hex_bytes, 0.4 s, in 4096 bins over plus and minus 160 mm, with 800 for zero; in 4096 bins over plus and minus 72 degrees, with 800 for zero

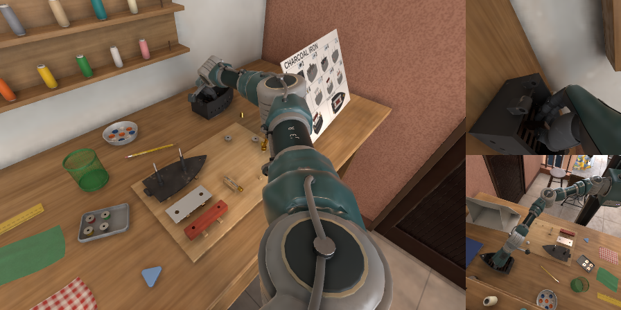R -84 473 815, 32 86 40, -71 -7 71, 7, tips 13 35 124, 23 56 125, 6 58 125, -10 43 56, -22 41 51. Base. Head -60 45. Camera 532, 0 71 71, 100 0 0

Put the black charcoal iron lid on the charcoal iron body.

8048027F8800800800BA880C79380080087880080085C7FF8037E284A7FA7E4842800800800800800
